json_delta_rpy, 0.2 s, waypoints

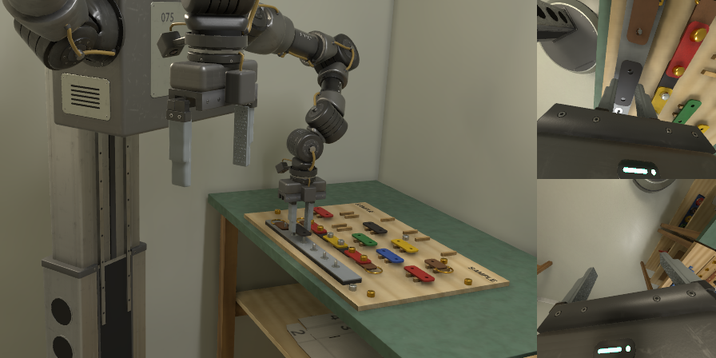R 485 -407 425, 0 0 -100, 0 100 0, 110. L 180 405 57, 0 0 -100, 57 82 0, 31. Base. Camera 941 -1050 627, -49 83 -27, 85 52 5

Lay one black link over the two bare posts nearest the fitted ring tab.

{"right": {"position": {"x": 0.3, "y": -0.5, "z": -0.3}}, "left": {"position": {"x": 0.9, "y": -0.8, "z": -8.5}, "rotation": {"roll": 0.1, "pitch": 0.2, "yaw": -0.5}, "grip": 0.00}, "base": {"forward": -0.2, "left": 0.0, "turn_left": 0.0}}
